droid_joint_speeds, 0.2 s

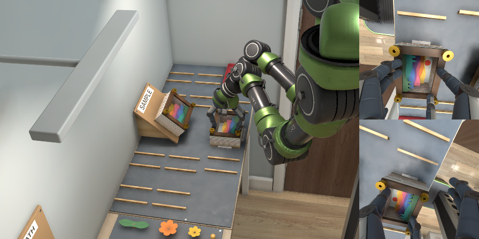R joints 43 -15 121 37 -90 117, 350 -380 74, 0 1 -100, -90 -44 0, 119, tips 0 -68 145, 12 68 147, -12 67 146. L joints -66 26 71 -36 -81 -113, 375 -275 72, -1 0 -100, 100 2 -1, 70, tips 0 45 146, 12 -43 146, -12 -42 146. Torso joints 673. Base. Camera 158 946 1128, 24 -74 -63, -97 -24 -8

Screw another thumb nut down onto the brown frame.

[-0.09, 0.04, -0.03, -0.02, 0.04, 0.07, 0.02, 0.000, 0.000, 0.000, 0.000, 0.000, 0.000, 0.000, 0.000, 0.000, 0.00, 0.00, 0.00, 0.00, 0.00, 0.00, 0.46, 0.000, 0.000, 0.000, 0.000, 0.000, 0.000, 0.000, 0.000, 0.000, 0.000, 0.000, 0.000, 0.00]
